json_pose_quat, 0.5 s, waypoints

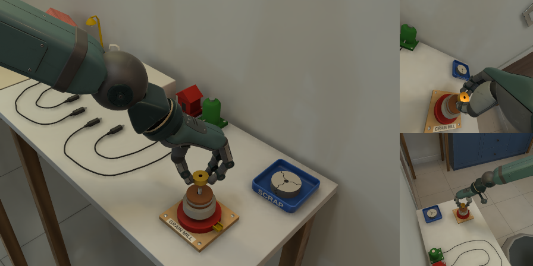R 641 5 105, 1 0 -100, 100 -2 1, 20, tips 15 29 124, 24 63 125, 6 65 125. Base. Camera 510 -467 577, 21 76 -61, 97 -25 2
{"arm": {"position": [0.641, 0.005, 0.105], "rotation": [0.003, 0.713, 0.701, 0.003], "gripper": 0.020, "thumb": [0.015, 0.029, 0.124], "index": [0.024, 0.063, 0.125], "middle": [0.006, 0.065, 0.125]}, "base": [0.000, 0.000, 0.000]}

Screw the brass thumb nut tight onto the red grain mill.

{"arm": {"position": [0.639, 0.001, 0.105], "rotation": [0.002, 0.714, 0.700, 0.003], "gripper": 0.005, "thumb": [0.017, 0.045, 0.119], "index": [0.023, 0.054, 0.122], "middle": [0.006, 0.057, 0.123]}}
